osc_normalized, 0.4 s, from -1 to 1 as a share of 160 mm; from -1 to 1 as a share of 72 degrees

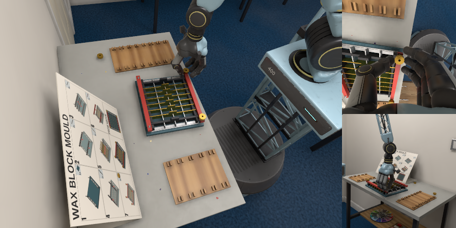R 395 -276 872, 0 0 -100, -99 13 0, 24, tips 0 -24 176, 30 18 177, 0 24 179, -30 18 177. Camera 836 243 1610, -32 -40 -86, -88 46 11

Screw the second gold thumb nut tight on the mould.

[0.002, -0.002, 0.003, 0.001, -0.001, 0.621, 0.54, 0.000, -0.035, 0.001, 0.000, 0.050, 0.006, 0.000, 0.028, -0.004, 0.000, 0.055, 0.006]
